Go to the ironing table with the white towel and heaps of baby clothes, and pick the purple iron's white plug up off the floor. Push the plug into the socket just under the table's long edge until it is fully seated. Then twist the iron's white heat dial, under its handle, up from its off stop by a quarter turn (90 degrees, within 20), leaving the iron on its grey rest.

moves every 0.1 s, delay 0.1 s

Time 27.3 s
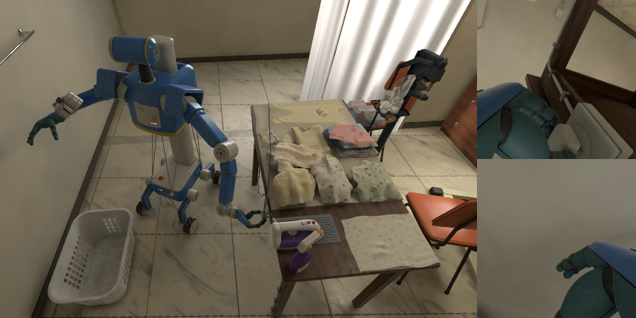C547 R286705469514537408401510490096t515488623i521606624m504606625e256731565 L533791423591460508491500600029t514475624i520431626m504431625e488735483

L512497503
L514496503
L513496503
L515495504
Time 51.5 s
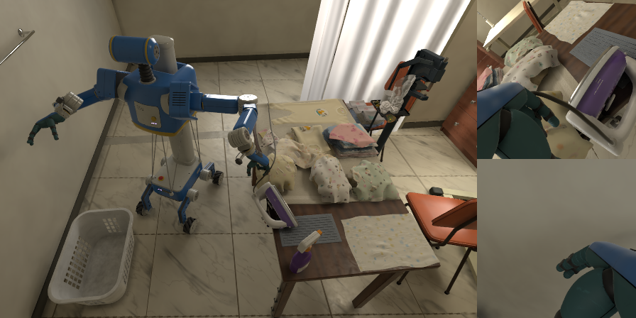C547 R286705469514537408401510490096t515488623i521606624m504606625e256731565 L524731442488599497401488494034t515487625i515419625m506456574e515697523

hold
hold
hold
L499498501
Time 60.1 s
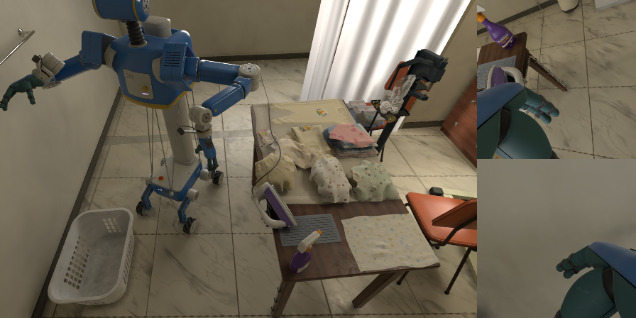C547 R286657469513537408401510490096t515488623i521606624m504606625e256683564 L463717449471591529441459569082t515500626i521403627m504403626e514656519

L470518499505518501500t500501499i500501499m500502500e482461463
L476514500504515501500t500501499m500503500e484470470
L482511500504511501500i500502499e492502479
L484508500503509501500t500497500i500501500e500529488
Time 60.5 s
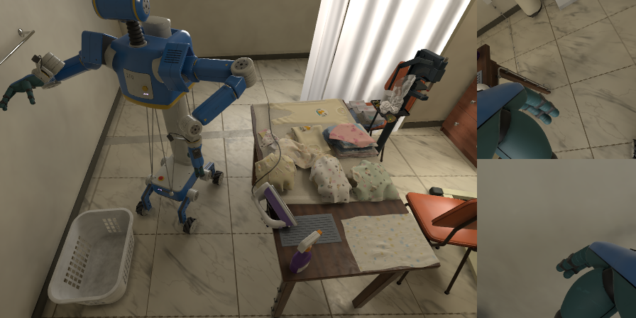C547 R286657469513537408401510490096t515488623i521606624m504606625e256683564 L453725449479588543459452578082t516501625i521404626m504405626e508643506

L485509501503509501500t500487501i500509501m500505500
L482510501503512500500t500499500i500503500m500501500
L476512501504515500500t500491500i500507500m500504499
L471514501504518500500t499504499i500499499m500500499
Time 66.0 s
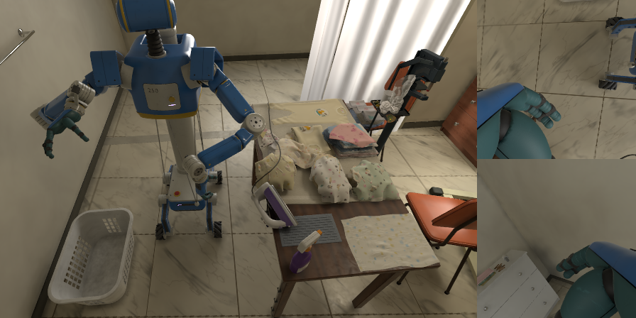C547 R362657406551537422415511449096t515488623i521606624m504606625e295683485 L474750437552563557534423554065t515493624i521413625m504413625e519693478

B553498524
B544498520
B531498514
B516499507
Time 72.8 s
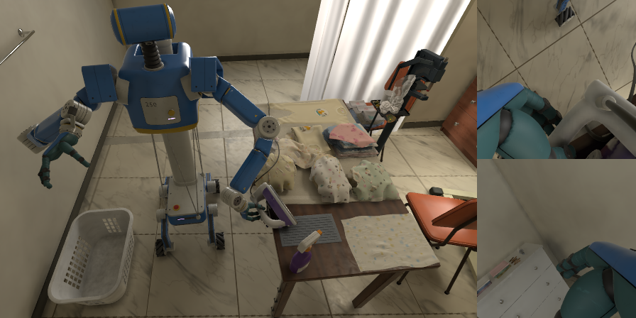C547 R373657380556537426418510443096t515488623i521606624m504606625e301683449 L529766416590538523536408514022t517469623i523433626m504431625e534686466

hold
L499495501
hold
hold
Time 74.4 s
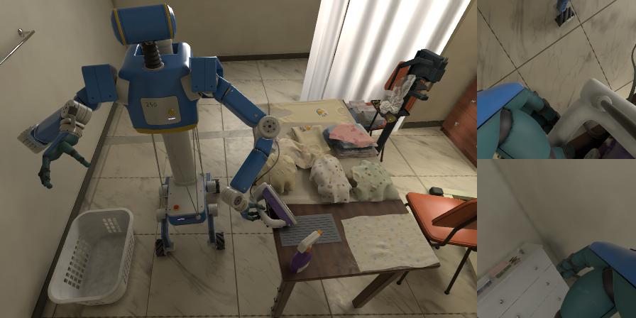C547 R373657380556537426418510443096t515488623i521606624m504606625e301683449 L530766416589539523536408514019t516468622i521435625m505433625e534686467

hold
L500492501499500502500
L503487501497500505500
L506482500495500508500
L507479498494499510500
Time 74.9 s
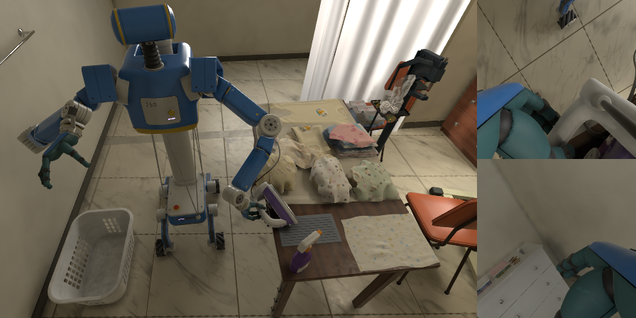C547 R373657380556537426418510443096t515488623i521606624m504606625e301683449 L531764416587544521542411517019t517468622i521435625m504433625e537683470

L509478495493499511500
L509477493493498511500
L510477491494497511500
L510478489494496510500
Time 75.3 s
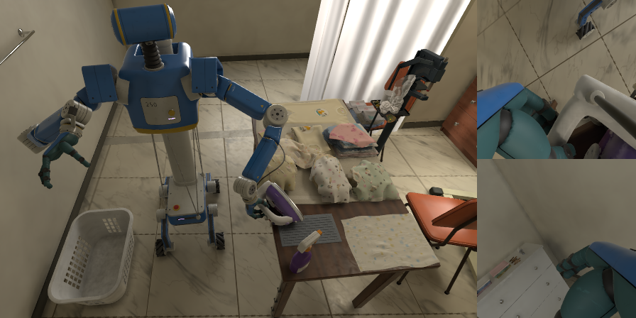C547 R373657380556537426418510443096t515488623i521606624m504606625e301683449 L534758413579559518555420525019t518468623i521434625m504433625e542677476

L511480488494494509500t499467484i498530486e505488505
L512481488494493509500e504488503
L512481488494492509500
L512482489494491508500
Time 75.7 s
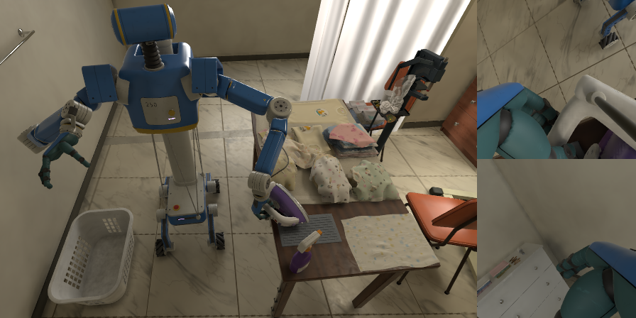C547 R373657380556537426418510443096t515488623i521606624m504606625e301683449 L538752408566573517564433537019t518468623i523435625m504433625e545672480

L513483489494492507500
L512483489493492508500
L511483490493492508500
L510482490493491507500
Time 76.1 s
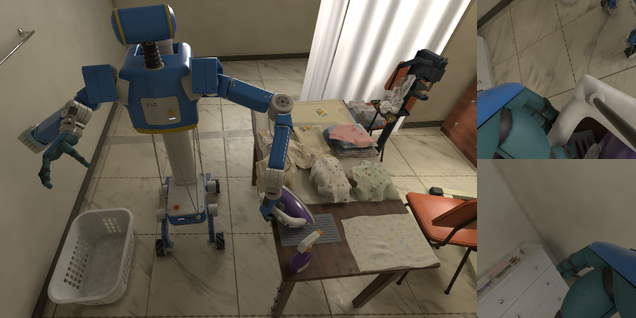C547 R373657380556537426418510443096t515488623i521606624m504606625e301683449 L544747403553583516568447551019t517468623i524435625m504433625e547670483

L508483491493492507500
L507483491492492507500
L506484491492492506500
L506484492492491506500
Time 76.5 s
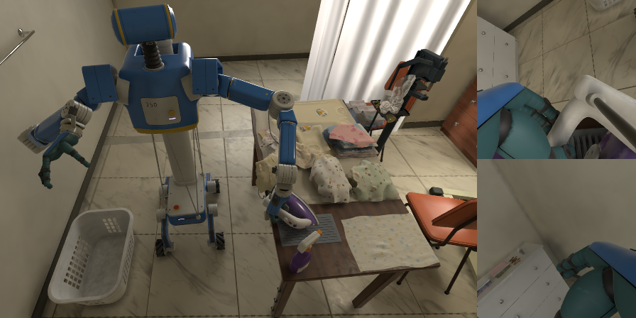C547 R373657380556537426418510443096t515488623i521606624m504606625e301683449 L548742398539591511566464566019t517468623i524435625m504433625e548668486

L505487493493492506500
L505488494493493505500
L502490495494495504500
L501491497497496502500
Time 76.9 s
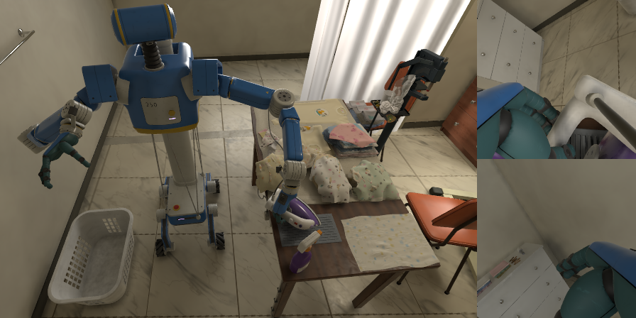C547 R373657380556537426418510443096t515488623i521606624m504606625e301683449 L550740394530595504562477575019t517468623i524435625m504433625e549669489

L499493500499498500500
L498493501501499499500
L498494502
hold
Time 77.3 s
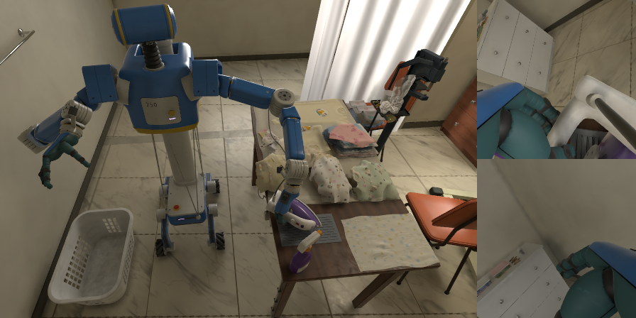C547 R373657380556537426418510443096t515488623i521606624m504606625e301683449 L551739393527596502560482578019t517468623i524435625m504433625e549669490

L498495502502500498500
hold
hold
Lt500467485i496530486m501518492
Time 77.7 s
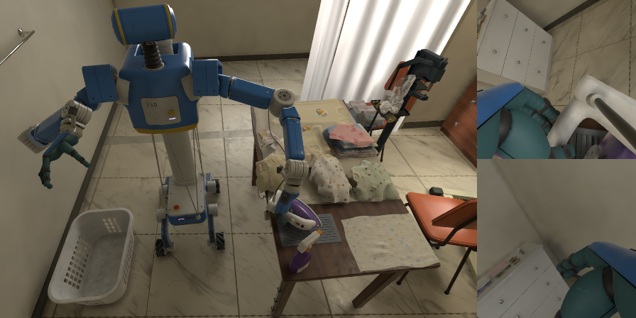C547 R373657380556537426418510443096t515488623i521606624m504606625e301683449 L551739393528596502559481578019t517468623i524435625m504433625e549669489

hold
hold
L496494502
hold
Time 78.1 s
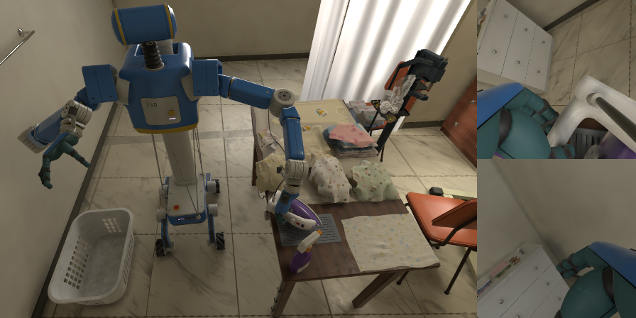C547 R373657380556537426418510443096t515488623i521606624m504606625e301683449 L551739393528596502559481578019t517468623i521435625m506433624e549669489

hold
hold
hold
L500492500498498500500
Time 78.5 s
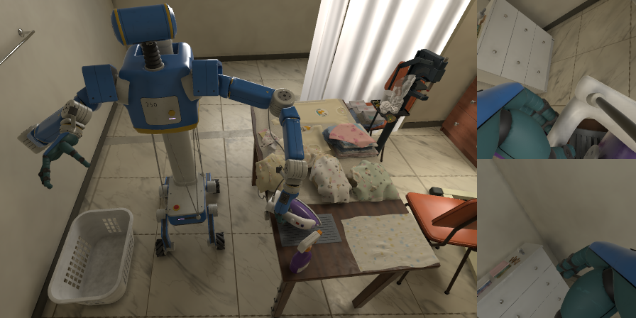C547 R373657380556537426418510443096t515488623i521606624m504606625e301683449 L551739393528596502559481578019t517468623i521435625m506434624e549669489

L501490498494496500500
L502488497490494501500
L502487496489493501500
L504487496487492502500
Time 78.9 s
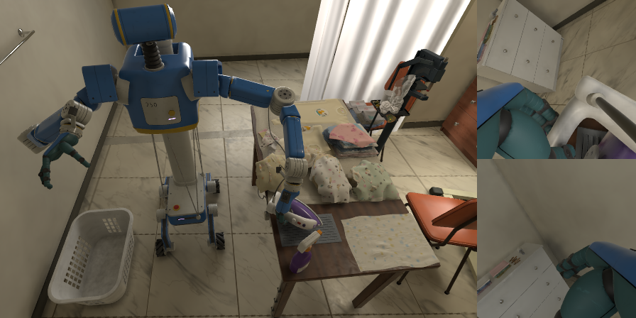C547 R373657380556537426418510443096t515488623i521606624m504606625e301683449 L552737391526596494554491583019t517468623i521435625m506434624e550668494

L503488496487491502500
L504490496487491501500
L504490496487491501500
L503492497487492501500
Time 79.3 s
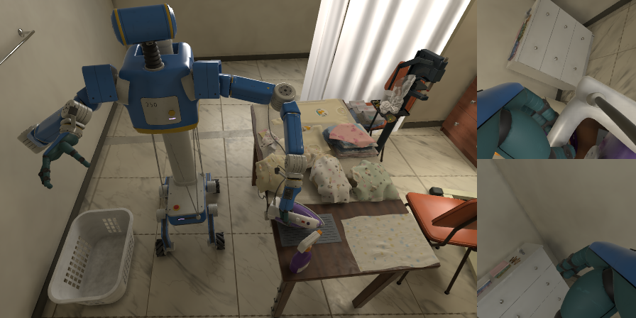C547 R373657380556537426418510443096t515488623i521606624m504606625e301683449 L554735389524595480545507589019t517468623i521436625m506434624e551667498

L503493498487492502500
L502494498487492502500
L502494498487492502500
L500495498487492502500t499467485m499515493
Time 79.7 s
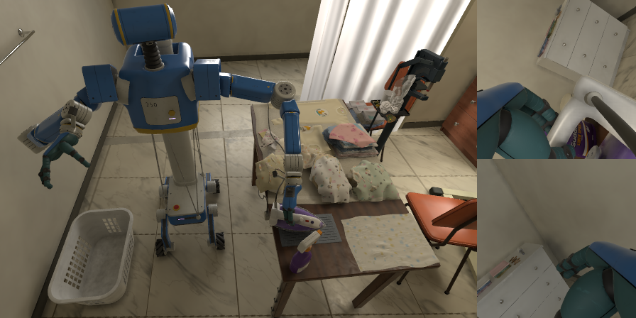C547 R373657380556537426418510443096t515488623i521606624m504606625e301683449 L556734386524590465534526590018t517469623i521437625m506435624e551668503

L500497498487492502500
L501498499487491502500
L503498499486491501500
L503499500486491501500
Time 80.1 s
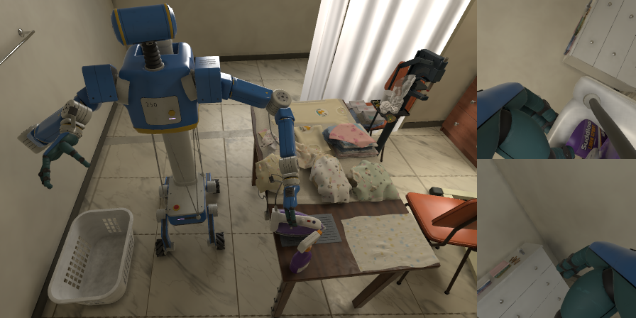C547 R373657380556537426418510443096t515488623i521606624m504606625e301683449 L557735384526582449520547586017t515469623i521438624m505435624e545691511

L502500500486491501500t502466484i499526487
L502500499487491501500
L501501500488492501500
L500500500491494501500
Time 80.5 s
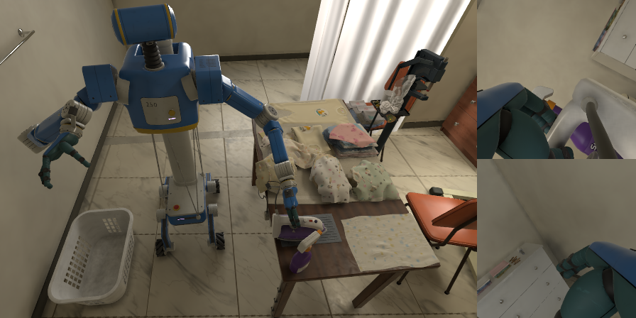C547 R373657380556537426418510443096t515488623i521606624m504606625e301683449 L559737383530573439510561578017t514469623i520439624m505436624e535708513

L499499501494496501500
L498496501497498500500
hold
hold
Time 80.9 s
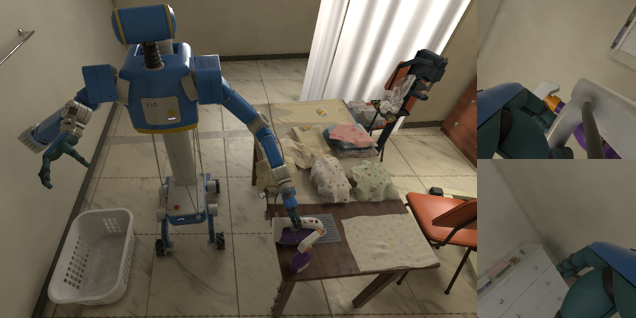C547 R373657380556537426418510443096t515488623i521606624m504606625e301683449 L560739383533568434504569572016t514469623i519440624m505436624e527716512

hold
hold
L498494501t505465484i500524488
hold
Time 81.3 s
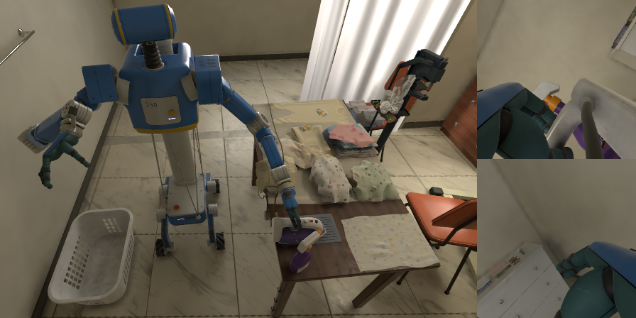C547 R373657380556537426418510443096t515488623i521606624m504606625e301683449 L560739382533568434504569572016t513469623i519440624m505436624e527716512

hold
Li497523489
hold
hold
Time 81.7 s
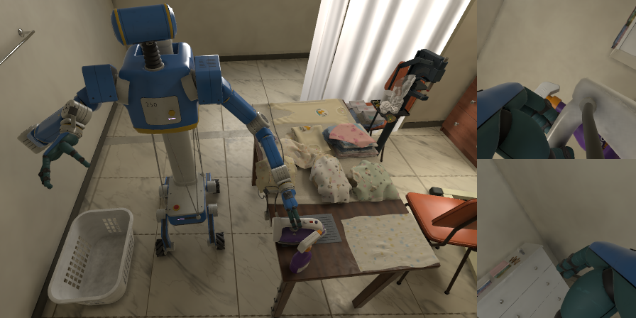C547 R373657380556537426418510443096t515488623i521606624m504606625e301683449 L560739382533568434504569572016t515469623i522440624m505436624e527716512

hold
hold
hold
L498496502498498499500
L498497502496497499500
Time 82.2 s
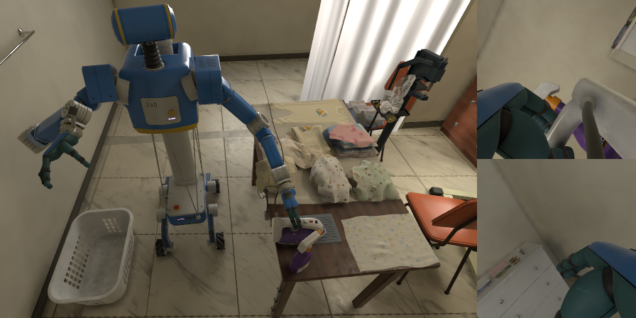C547 R373657380556537426418510443096t515488623i521606624m504606625e301683449 L560739382533568434504569572016t515469623i521440624m505436624e527716512

L499499502494496499500
L499498502493496499500
L499499503494496499500t505465484
L498499503496497499500
